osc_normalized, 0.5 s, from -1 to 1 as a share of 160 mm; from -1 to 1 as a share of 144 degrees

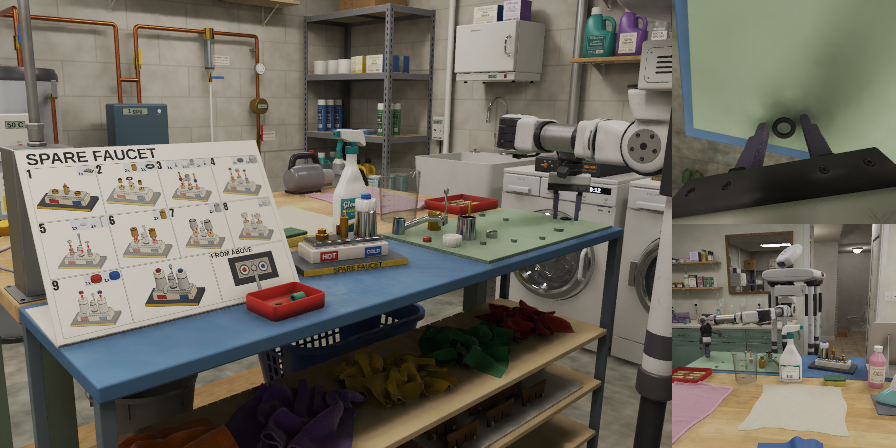R 698 -391 881, 0 0 -100, 81 58 1, 45. Base. Camera -339 1082 1208, 82 -54 -21, -55 -84 1

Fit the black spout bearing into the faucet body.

[0.000, 0.000, 0.000, 0.000, 0.000, 0.004, 1.00, 0.000, 0.000, 0.000]
